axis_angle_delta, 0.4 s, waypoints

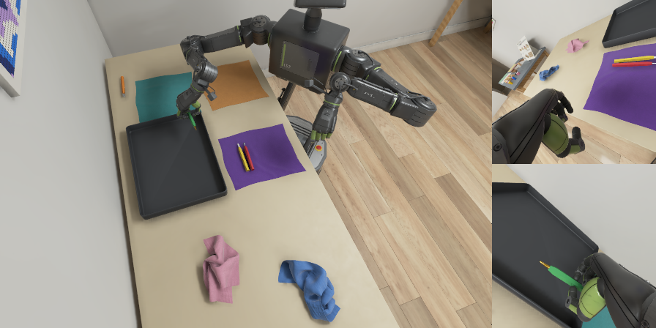R 517 -287 863, 1 0 -100, 81 -59 0, 4, tips 17 33 106, 18 59 108, 6 45 64, -10 41 58, -22 41 52. L 369 214 905, 1 -1 -100, -99 -13 0, 17, tips 17 -24 106, 17 -69 108, 7 -44 74, -10 -40 66, -22 -39 59. Base. Camera 1107 337 1835, -45 -26 -85, -51 86 0

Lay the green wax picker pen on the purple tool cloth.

right position: -0.4 16.1 -0.1; rotation: 0.15 0.22 -0.96 2.7; gripper: 0.0; thumb: 0.0 0.3 -0.1; index: 0.0 -0.4 -0.2; middle: 0.0 0.0 0.0; ring: 0.0 0.0 0.0; little: 0.0 0.0 0.0
left position: 0.0 0.0 0.0; rotation: -0.96 -0.27 -0.12 0.1; gripper: 1.7; thumb: 0.0 -0.1 0.0; index: 0.0 -0.1 0.0; middle: 0.0 0.0 -0.1; ring: 0.0 0.0 0.0; little: 0.0 0.0 -0.1
base: 0.0 0.0 0.0
